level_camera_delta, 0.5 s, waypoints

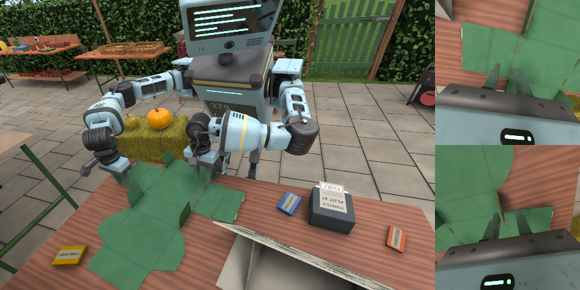R -403 548 509, 0 100 1, -92 0 40, 32. L -99 539 500, -6 99 -11, -91 -1 40, 32. Base. Camera 657, -5 62 79, 100 9 0

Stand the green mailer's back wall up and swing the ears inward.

R509508483499500500510 L534504624478500510510
